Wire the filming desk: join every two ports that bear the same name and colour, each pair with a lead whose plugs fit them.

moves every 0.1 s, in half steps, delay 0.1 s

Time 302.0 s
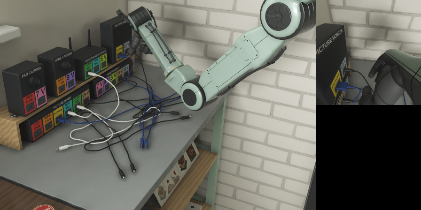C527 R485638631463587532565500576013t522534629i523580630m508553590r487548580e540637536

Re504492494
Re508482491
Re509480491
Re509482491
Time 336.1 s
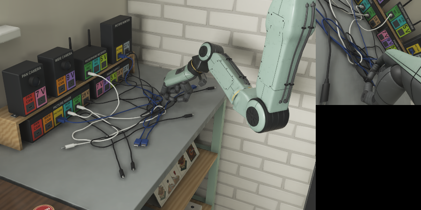C527 R525672590505596526402500522000t523543628i525569630m508554577r487552568e584632495

R513502508498452501500
R515502508497454499500
R515502508499454498500
R515504508499454498500
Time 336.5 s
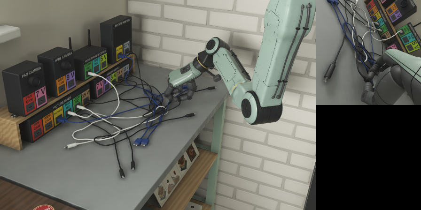C527 R528672592496596526401499486000t523543628i525569630m508554576r487552568e582631505

R515504508499454498500
R516504509499454498500
R516506509497454499500t500503499i500496498
R515508508497456499500
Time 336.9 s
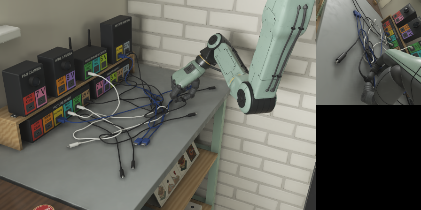C527 R531673593487596524412500452000t523543628i525569630m508554576r487552568e580629516

R515508506500462500500m500499501
R513512506500474500500r500500501
R510518505499488498500t500502500r500499501
R508516504t499501500i500497499m500500502r500499502
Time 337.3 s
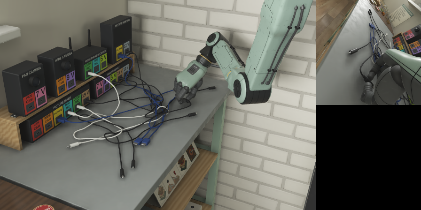C527 R534675595481596519429500430000t523542628i524569630m508553577r487552568e579626525

Rm500500503r500499503
Rm500500504r500499503
hold
hold
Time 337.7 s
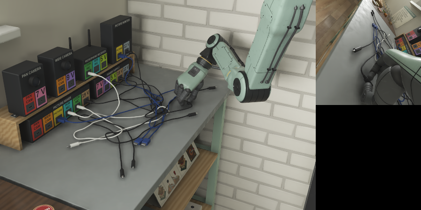C527 R535677595481597518430500429000t523542629i524569631m508553580r487550571e579625526

Rt500501500i500499499
Rt501500500i500499500m500500499r500500499
Rt500499500i500501500
hold
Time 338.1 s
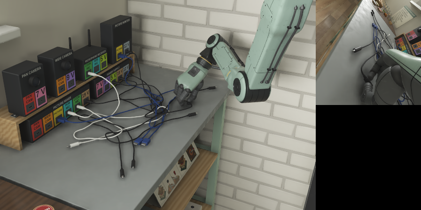C527 R535677595482597519430500429001t523542629i524570631m508553581r487550572e579625526

Rt499499500i500501500
Rt500498500i500501500
Rt499494499i499506499r500500501
Rt500493499i499507499m500499504r500499504
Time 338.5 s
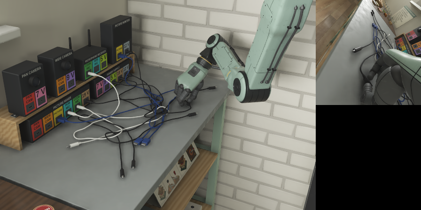C527 R535677595482597518430500429003t523540629i524571631m508553580r487550571e579625526

Rt499496500m500499506r500499506
Rt500499500i500502500m500500507r500499506
R500496500m500500505r500500504
R500488500t500501500r500500503
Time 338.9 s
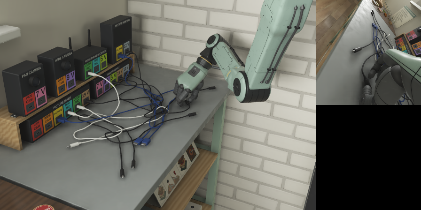C527 R535677595482597518430500429011t522535629i523578630m508552586r487549577e579625526

R500478500m500500502
R500474500
R499474498500510500500
R501476496500528500500
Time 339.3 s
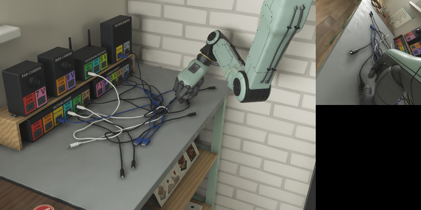C527 R535673595482596519430500429010t522535629i524577630m508552589r487549580e579625526

R504480494500548500500
R504484494500562500500
R504488492501570502500
R502490493501572502500
